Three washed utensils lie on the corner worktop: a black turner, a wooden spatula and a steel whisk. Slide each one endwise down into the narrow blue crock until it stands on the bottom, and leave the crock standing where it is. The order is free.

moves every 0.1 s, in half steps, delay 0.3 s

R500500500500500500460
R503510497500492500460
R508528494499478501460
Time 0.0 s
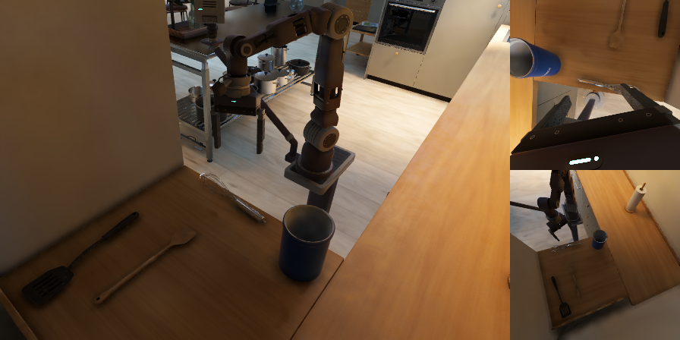C539 R495628430504598481404509528110e551550460

R512546489497466503500
R516556488497458503460
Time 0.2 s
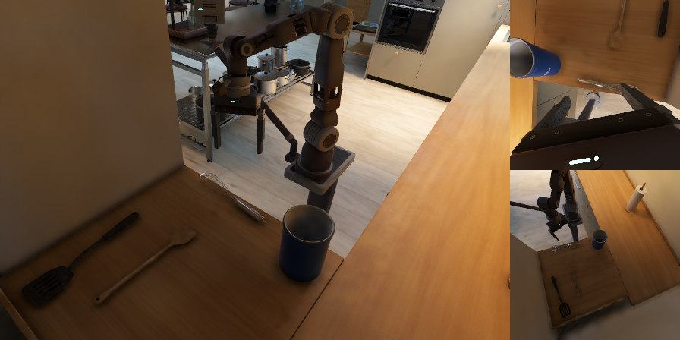C539 R495629430504598481404509527110e551550460

R518560486497454503478
R518562486496454504500
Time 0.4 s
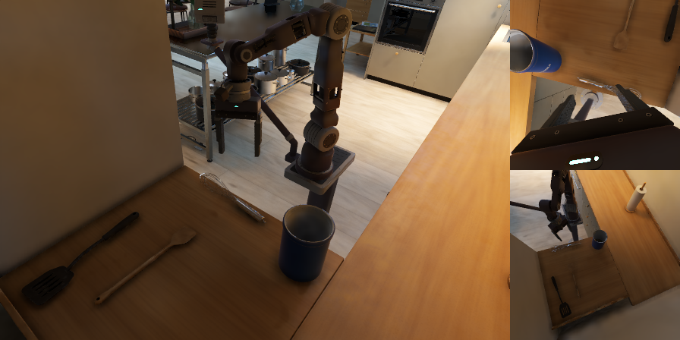C539 R496633429505598481402509517079e550550459

R518562486495452503500
R518560486495452503500
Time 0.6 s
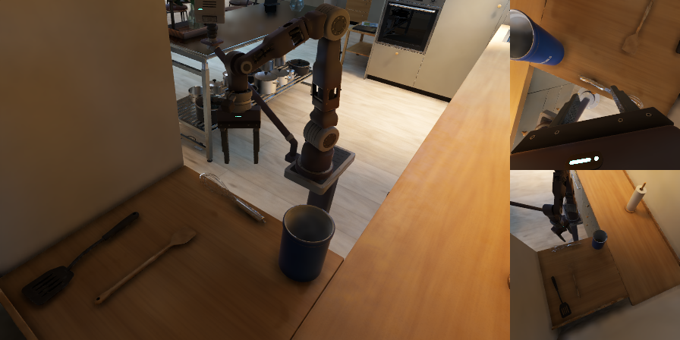C539 R498639428508598481400508500070e549550458

R518560486495452503500
R519560488496452502500
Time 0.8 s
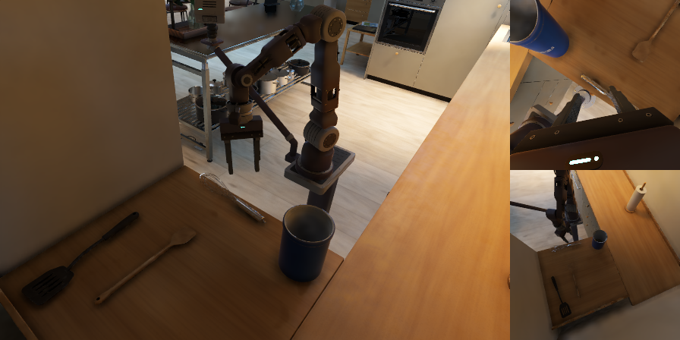C539 R500646426509598481402506482052e546551456

R515560489496454502500
R515558489495452503500
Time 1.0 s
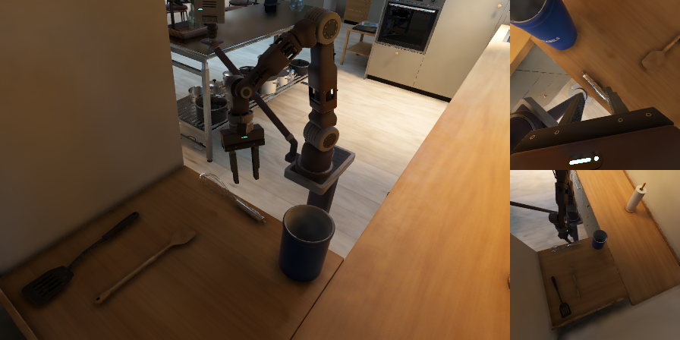C539 R502653425512597481407505464048e543552454

R512546492495458503500
R507534495497468503500
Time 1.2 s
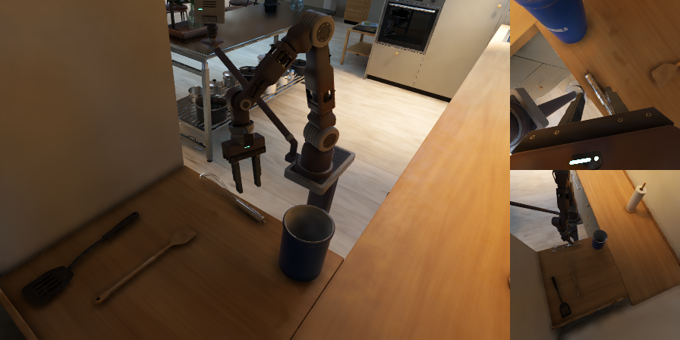C539 R504659423515597482415504448048e539553451

R503518497499482501500
hold
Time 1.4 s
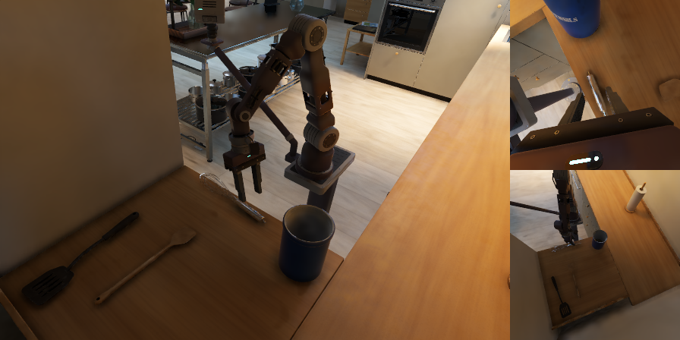C539 R506666422517597483425501434048e534555449

R500502500
R500500500500500500500
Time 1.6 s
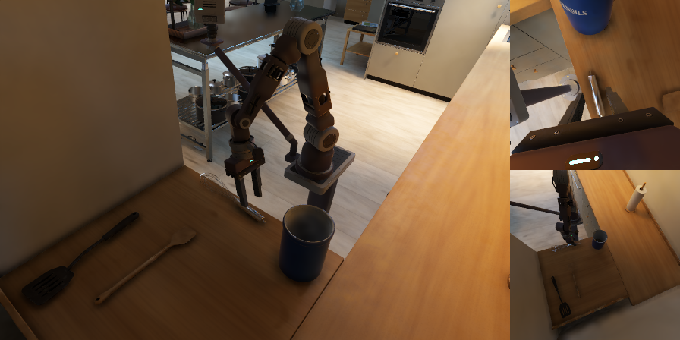C539 R506669422518597484432500427048e531556447

hold
R500508500
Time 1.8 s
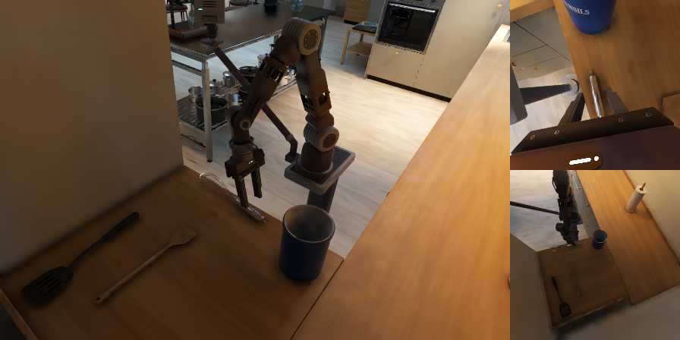C539 R506669422518597484433500426048e530556447

R501524499
R503538500
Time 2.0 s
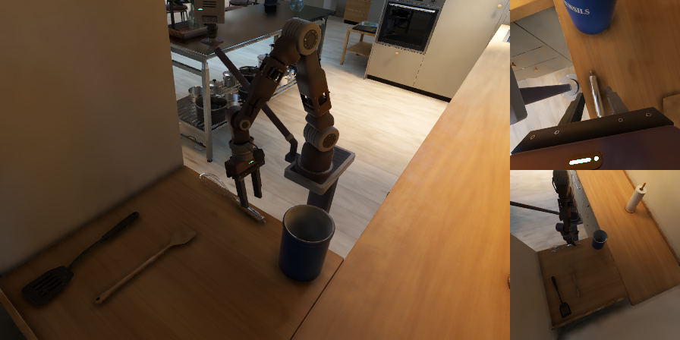C539 R506669422518597484433500426048e530556447

R503546500
R501544499
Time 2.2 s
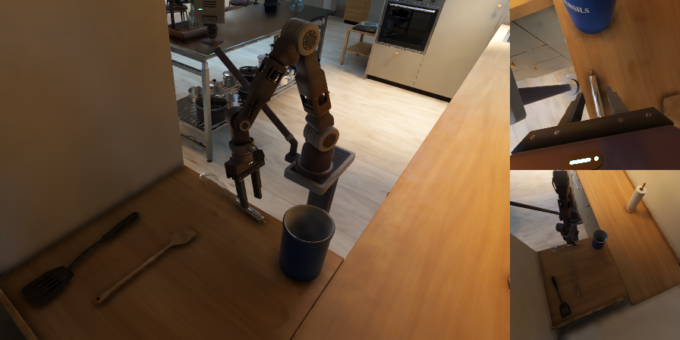C539 R506671422518597484433500426048e530556446

R501534499
R500520500
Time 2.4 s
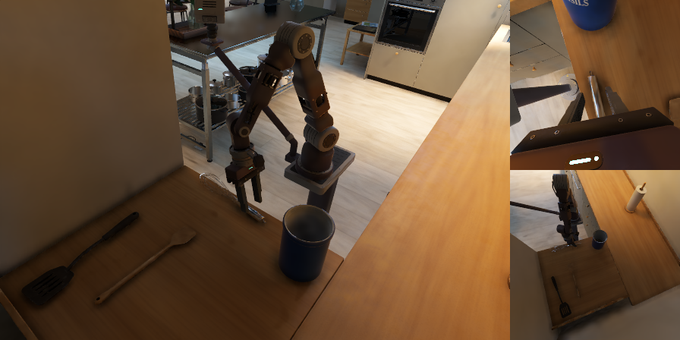C539 R507675422518597484433500426048e527558445

R500508500
hold
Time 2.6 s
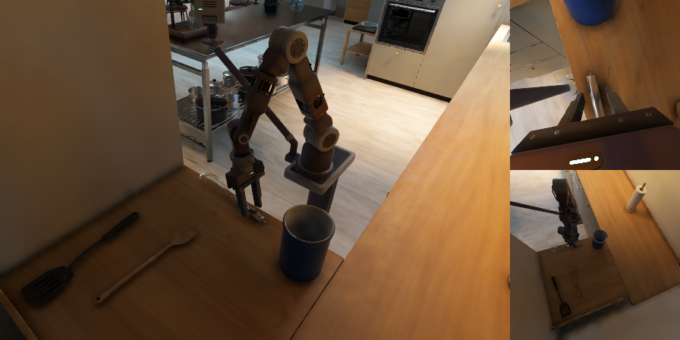C539 R507680422518597484433500426048e523560443

R500500500500498500460
R500500500500498500460
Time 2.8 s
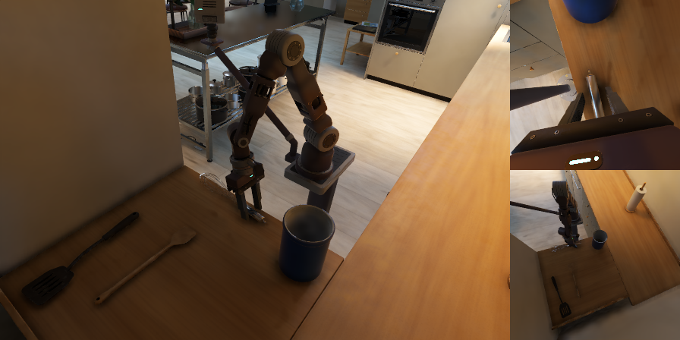C539 R507682422518597484433500426048e521562442

R500500500500500500460
hold
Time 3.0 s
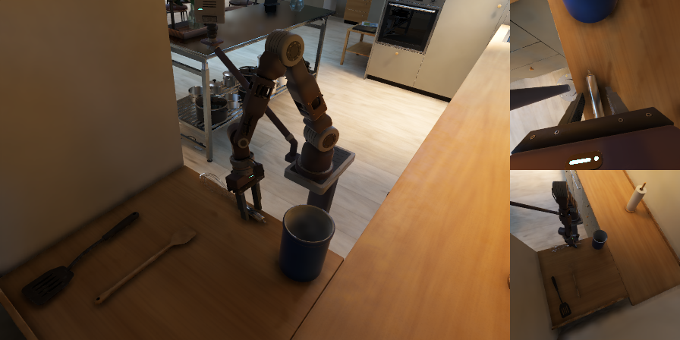C539 R507682421518597484433500426048e521562442

R500500500500500500460
R500500500500500500477
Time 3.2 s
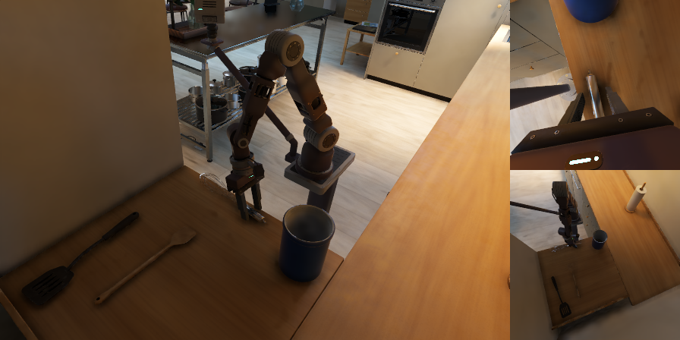C539 R507682421518597484434500425048e521562442

hold
R500488500
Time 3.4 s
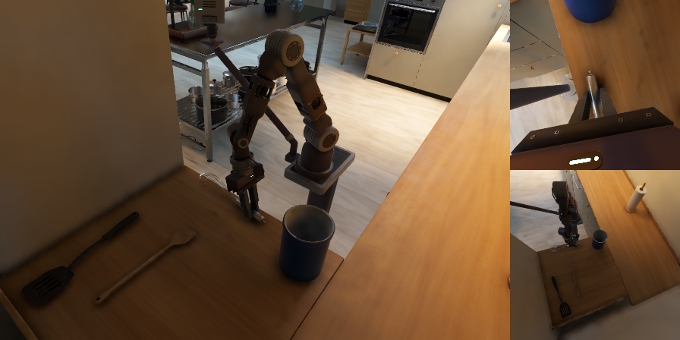C539 R507682422518597484434500425023e521562442

R500468500
R503456497497500497500
R509454492493498493500
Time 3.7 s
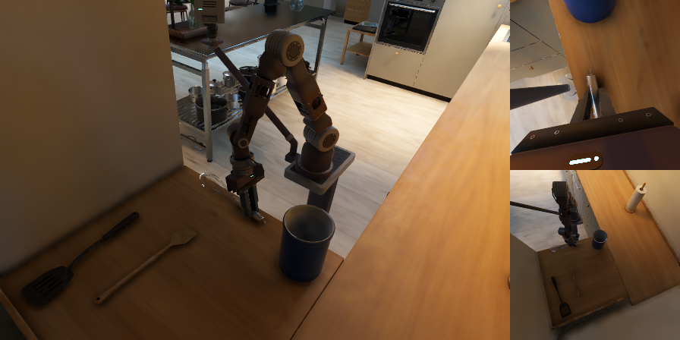C539 R507682421518597484434500425020e521562442

R516448488487496488500
R520438483484494485500
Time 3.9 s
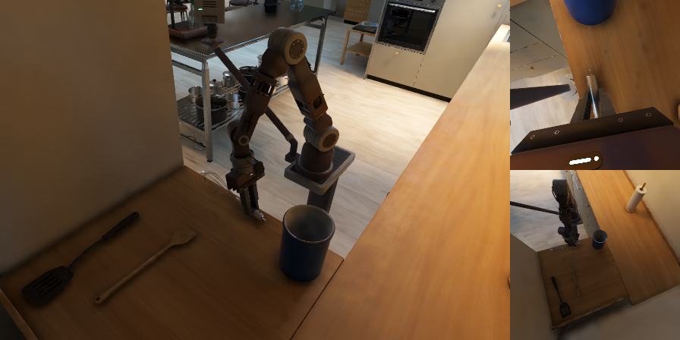C539 R507679422518597484434500425020e523560443

R519440485485494487500
R515452486488496489500
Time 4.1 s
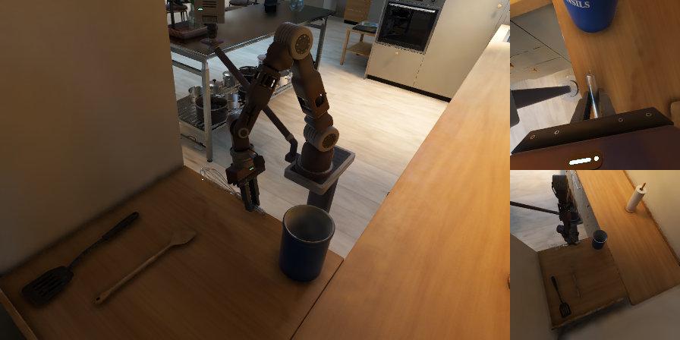C539 R508674421520596482434500425020e526558445

R511472491494498492500
hold
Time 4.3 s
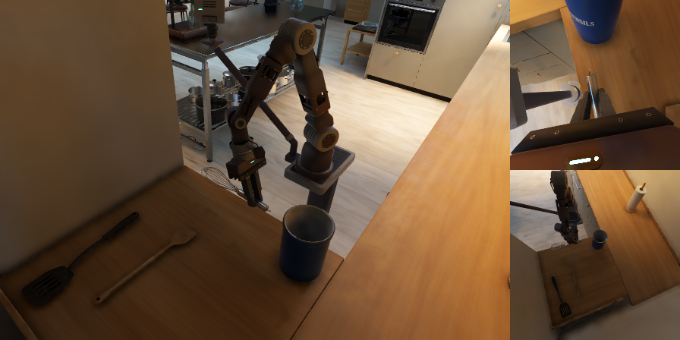C539 R509669420524594478435499424020e529556449

R501498499499500499500
hold
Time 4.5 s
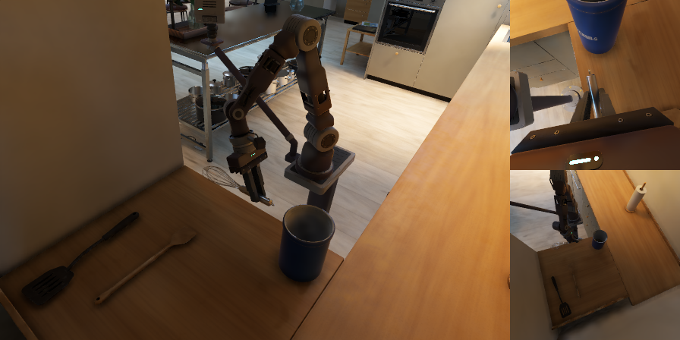C539 R511662418529592473436498423020e531555451

hold
R508484494496500496500
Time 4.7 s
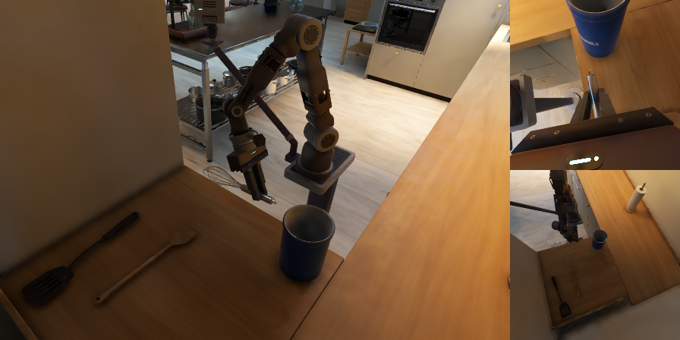C539 R512660417531591472437498422020e531555451

R519456485490498491500
R533428476482494484500
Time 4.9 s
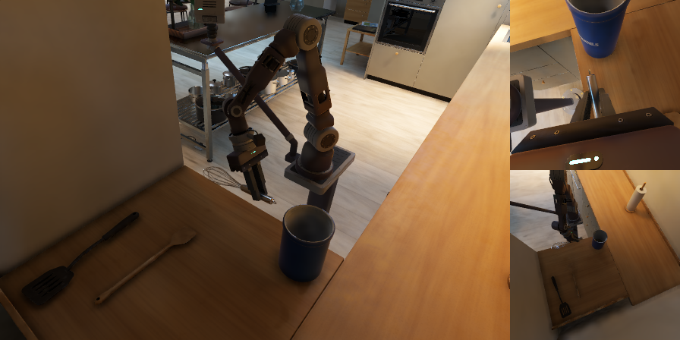C539 R512660417531591472437498423020e531555451

R543410466475492480500
R546402463472492477500
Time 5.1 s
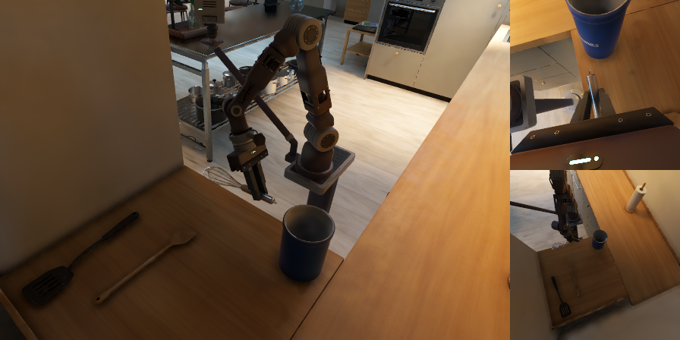C539 R513659417532590470437497423020e532555452

R547398462470494476500
R547394462469494475500
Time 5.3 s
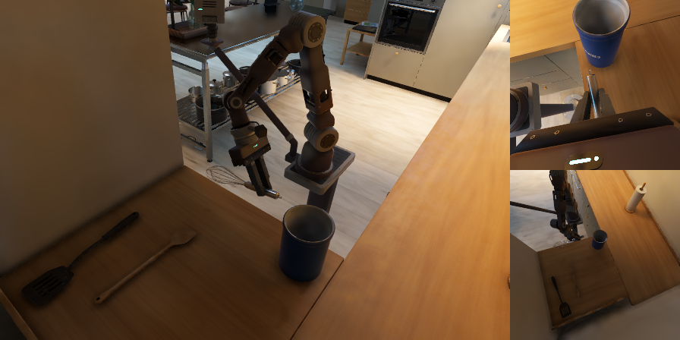C539 R515654415536588467437496422020e535554454

R546394463469494475500
R546396463469494478500
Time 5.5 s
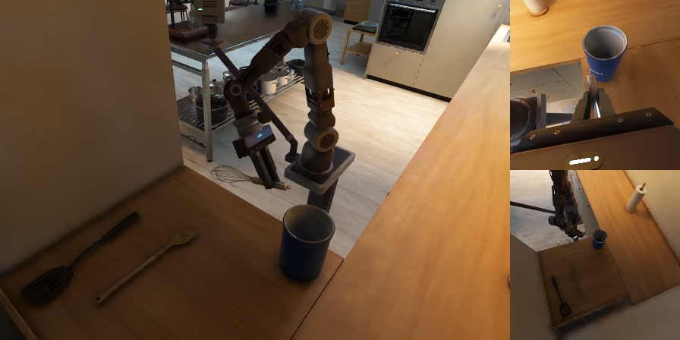C539 R521641410544580459440493421020e539552456

R546396463469494478500
R549394463468494476500
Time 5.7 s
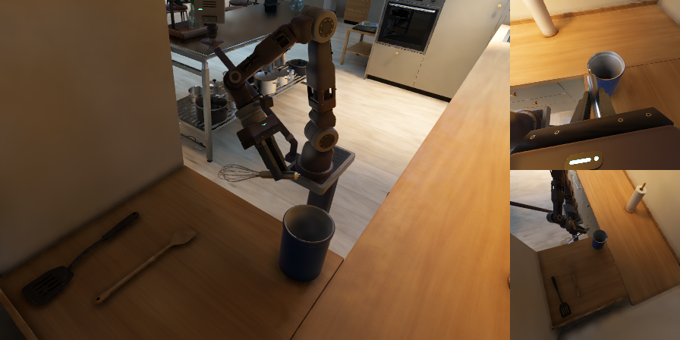C539 R526629406552571451440489420020e542551457

R549396463466496475500
R553398459463498472500
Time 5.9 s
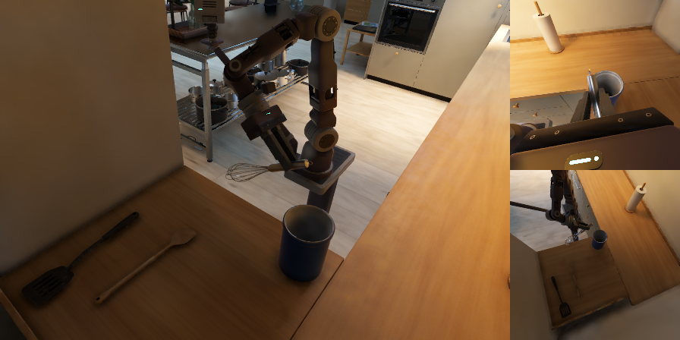C539 R531618402558561445441485421020e544551458

R557400454460498470500
R560418451459498468500
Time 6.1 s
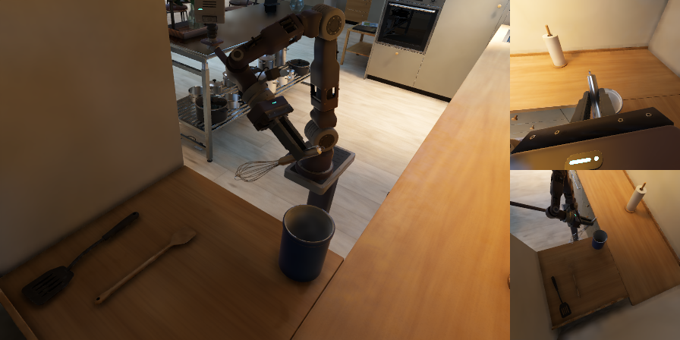C539 R536607398563550441441480421020e547550459

R564438450457500464500
R556466456463502467500
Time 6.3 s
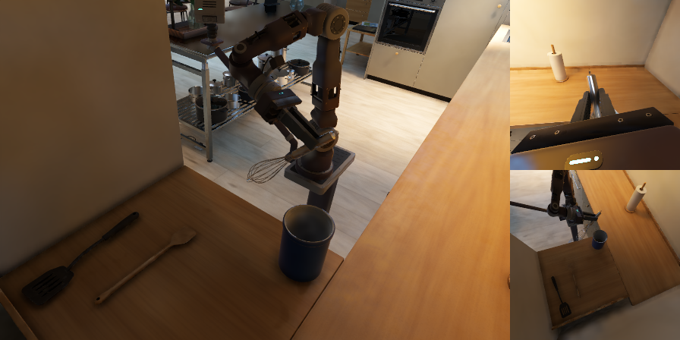C539 R542596394568535436440476424020e549550459

R543494466475502474500
R527506479485500484500
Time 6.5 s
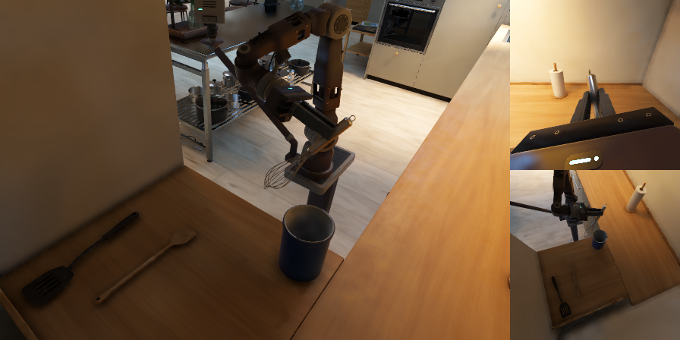C539 R548587389572518432438471427020e550550460

hold
R501502499499500499500
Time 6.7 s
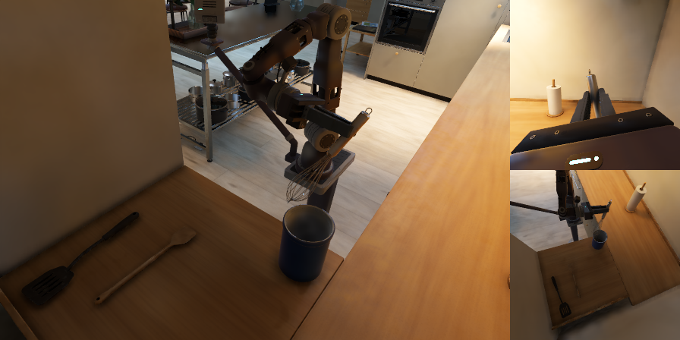C539 R555583384572499431434469432020e549550458

hold
hold
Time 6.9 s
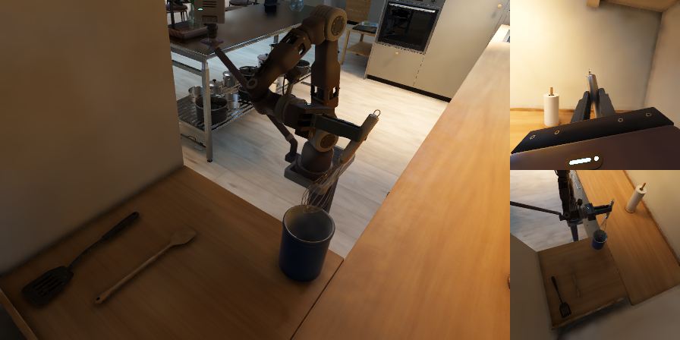C539 R558583381572489431432469434020e546551457

R503512497501500501500
R505530494503500503500
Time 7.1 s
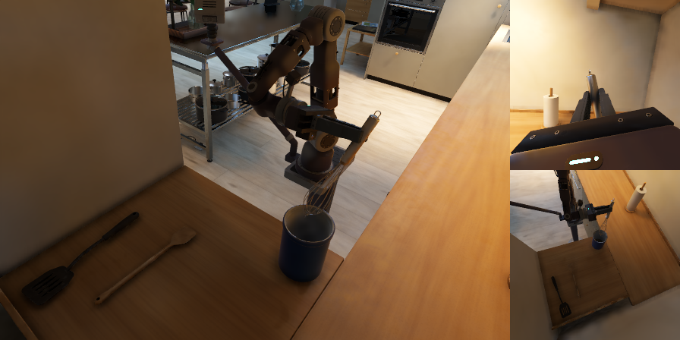C539 R558583381572489431432469434020e546551456

R504544493504502501500
R500554492506502503500
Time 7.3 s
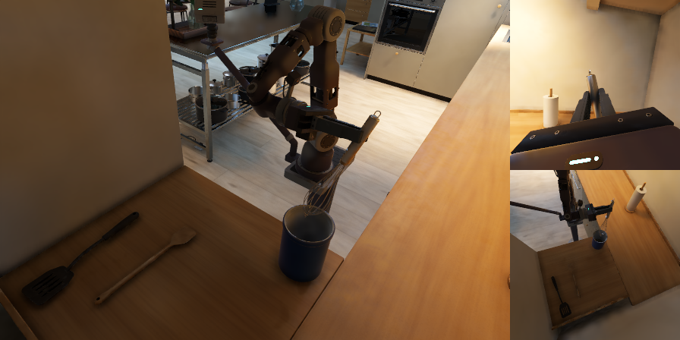C539 R558583381572488431431469434020e546551456

R498564490506502505500e458512487
R499570489507502507500e452514484
